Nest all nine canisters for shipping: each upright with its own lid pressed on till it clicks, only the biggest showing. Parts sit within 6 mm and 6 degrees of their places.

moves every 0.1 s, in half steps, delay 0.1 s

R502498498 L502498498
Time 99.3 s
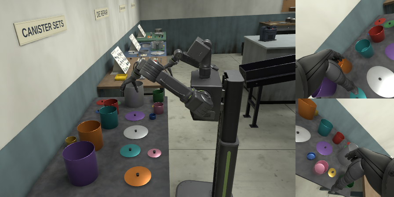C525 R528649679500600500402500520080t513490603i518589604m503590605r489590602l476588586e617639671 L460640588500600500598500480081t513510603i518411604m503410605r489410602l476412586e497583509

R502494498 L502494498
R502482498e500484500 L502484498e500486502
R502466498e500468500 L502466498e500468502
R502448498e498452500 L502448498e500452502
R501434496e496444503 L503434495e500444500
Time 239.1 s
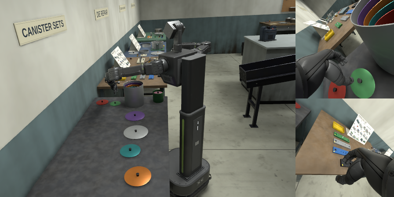C525 R545661819500600500418500557043t513511604i520567605m505568605r491534555l482532550e629613769 L411702729501600501491501400044t512489604i519432606m505433605r491466556l482467550e430629642

L493576491
L497548494
hold
hold
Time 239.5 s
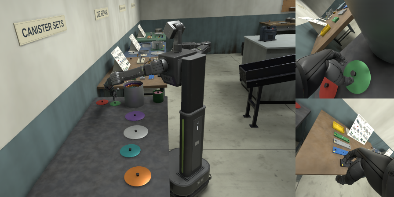C525 R545661819500600500418500557043t513511604i520567605m505568605r491534555l482532550e629613769 L408715727500600501492501400044t512489604i519432606m505433605r491466556l482467550e432638645

hold
hold
L500510500t500495500i500505500m500505500
L498522500
L498532500498500500500t500495500i500505500m500505500
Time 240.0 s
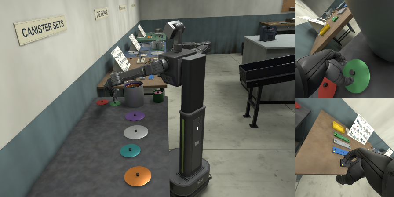C525 R545661819500600500418500557043t513511604i520567605m505568605r491534555l482532550e629613769 L408717727500600501492501400043t512488604i519433606m505433605r491466556l482467550e433639645

L500534500t500496500i500506500m500505500
L500530498t500496500i500506500m500505500
L502524498t500496500i500506500m500505500
Lt500496500i500506500m500505500
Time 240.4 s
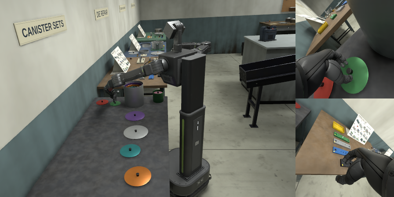C525 R545661819500600500418500557043t513511604i520567605m505568605r491534555l482532550e629613769 L408722728500600500491500400030t513482605i519440606m505440605r491466556l482467550e434642647

L502508498t500496500i500506500m500505500
Lt500495500i500506500m500505500
Lt500495500i500507500m500505500
L502502498t500495500i500507500m500505500
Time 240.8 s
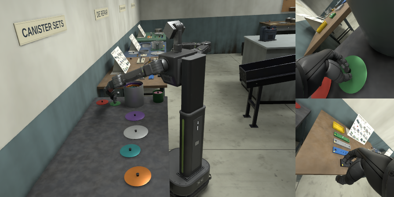C525 R545661819500600500418500557043t513511604i520567605m505568605r491534555l482532550e629613769 L408724727500600500492500400018t513478605i520448606m505446605r491466556l482467550e435644648

Lt500495500i500507499m500505500
Lt500500499i500502499m500505500
Lm500505500
L500498498t500496499i500503499m500500499
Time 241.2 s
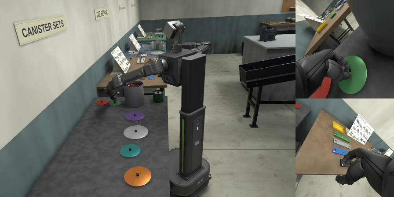C525 R545661819500600500418500557043t513511604i520567605m505568605r491534555l482532550e629613769 L408724728500600500492500400011t513475605i520452606m505452605r491466556l482467550e435644648

L500494498t501490499i499505499m500501499r500500499l500500499
L500484498t501486497i499507498m500503498r500500497l500500498e496486501
L502472498t501485496i498508498m500505498e492478497
L502446498i498509497m500506497l501500498e486460488
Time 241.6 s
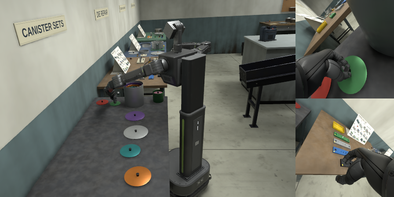C525 R545661819500600500418500557043t513511604i520567605m505568605r491534555l482532550e629613769 L408724728500600500492500400009t513474605i520452606m505452605r491466555l482467549e435644648

L502420498r500500498l501500498e481448481
L504388497r500500498e478432471
L506368497e480424462
L508356499t502487496r500500498l500500498e483420466
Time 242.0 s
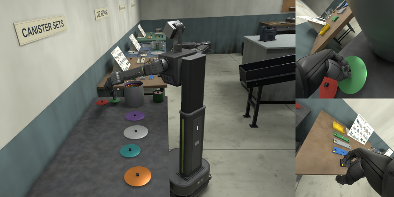C525 R545662819500600500418500557043t513511604i520567605m505568605r491534555l482532550e629613769 L408713728500600500492500400008t512473605i520453606m506452605r492466552l483467547e432636645

L508350499e487422470
L510350499500502500500e492430471
L512354498t503487496r500499498l500499498e496436472
L528366498500504498500e499444478
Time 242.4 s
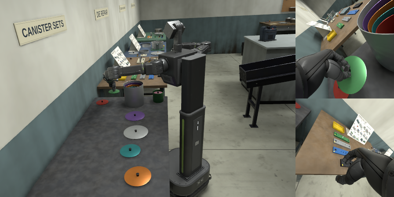C525 R545661819500600500418500557043t513511604i520567605m505568605r491534555l482532550e629613769 L409690728499600500491500400008t512473605i520453606m506452605r492467550l482467545e430623638

L551384501500508498500e501448480
L583416502500512498500r500499498l500499499
L612446506500516500500
L634474506500520500500
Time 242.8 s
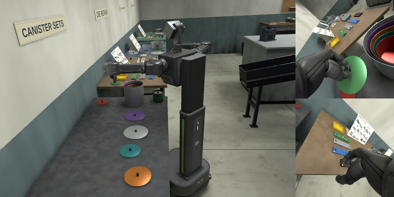C525 R545661819500600500418500557043t513511604i520567605m505568605r491534555l482532550e629613769 L415671728500600500488500401008t513473605i520453606m506453605r492466548l482466543e429614634

L645488507500522500500
L649496506500522498500
L651498508500522498500e500488526
L653500508500522498500e502482538
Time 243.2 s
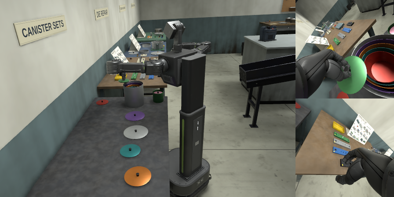C525 R545661819500600500418500557043t513511604i520567605m505568605r491534555l482532550e629613769 L437668729499600500477500403008t513473605i520453606m506453605r492465547l482465543e430612633

L653500508500522498500
L652500506500524498500
L651498506500522498500
L651498506500522498500
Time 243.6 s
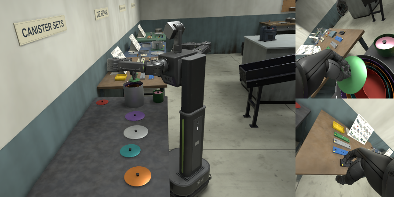C525 R545662819500600500418500557043t513511604i520567605m505568605r491534555l482532550e629613769 L461668731499600500466500406008t513473605i520453606m506453605r492465547l482465543e430609640

L651500506500522498500
L649506506502522498500
L640520505502522500500
L622548504502518500500e527526597
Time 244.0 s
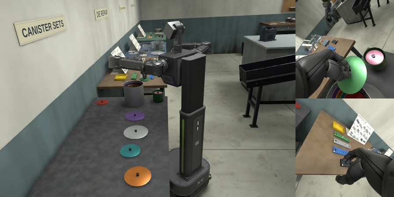C525 R545661819500600500418500557043t513511604i520567605m505568605r491534555l482532550e629613769 L485668732500600500455500411008t513473605i520453606m506453605r492465547l482465543e432608652

L602578503500514500500
L583604502500512498500
L573616501500510498500
L559606499502510498500
